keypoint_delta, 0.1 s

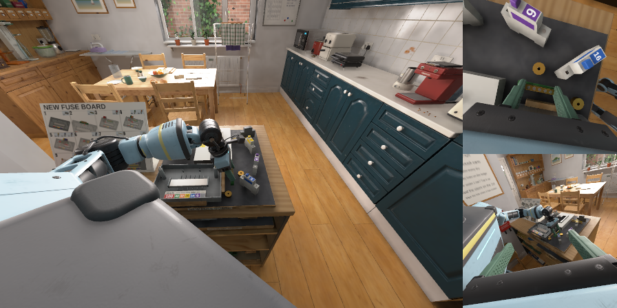R 288 113 56, -75 27 60, 63 2 77, 110. L 2 478 420, 34 94 1, 3 0 -100, 55. Base. Head 35 42. Camera 530, 0 67 74, 100 0 0

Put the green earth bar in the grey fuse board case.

R500500500 L501467501500500509500500491
